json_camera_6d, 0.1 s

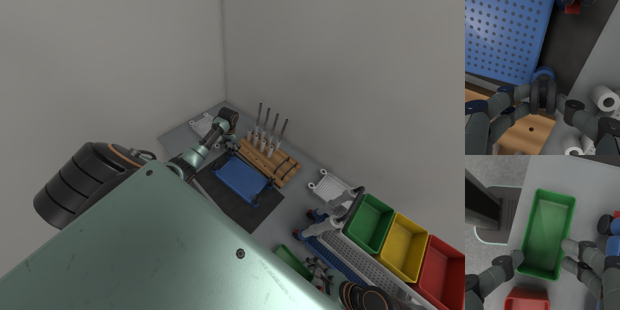R 250 407 524, -29 36 88, 51 -72 47, 42, tips 0 -30 145, 12 29 147, -12 29 147. L -11 -30 860, 3 58 82, -88 -38 30, 24, tips 0 21 145, 12 -20 146, -12 -20 146. Base. Head 37 55. Camera 768, 0 -57 -82
{"right": {"position": [0.250, 0.407, 0.524], "rotation": [-0.806, -0.591, -0.022, 0.515, -0.720, 0.466], "gripper": 0.042, "thumb": [0.000, -0.030, 0.145], "index": [0.012, 0.029, 0.147], "middle": [-0.012, 0.029, 0.147]}, "left": {"position": [-0.011, -0.030, 0.860], "rotation": [-0.479, 0.726, -0.494, -0.877, -0.375, 0.299], "gripper": 0.024, "thumb": [0.000, 0.021, 0.145], "index": [0.012, -0.020, 0.146], "middle": [-0.012, -0.020, 0.146]}, "base": [0.000, 0.000, 0.000], "head": [0.653, 0.960]}

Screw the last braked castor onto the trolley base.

{"right": {"position": [0.250, 0.407, 0.524], "rotation": [-0.806, -0.591, -0.022, 0.515, -0.719, 0.466], "gripper": 0.042, "thumb": [0.000, -0.030, 0.145], "index": [0.012, 0.029, 0.146], "middle": [-0.012, 0.029, 0.146]}, "left": {"position": [-0.011, -0.040, 0.846], "rotation": [-0.478, 0.725, -0.495, -0.878, -0.374, 0.300], "gripper": 0.028, "thumb": [0.000, 0.024, 0.145], "index": [0.012, -0.023, 0.146], "middle": [-0.012, -0.023, 0.146]}, "base": [0.000, 0.000, 0.000], "head": [0.653, 0.960]}
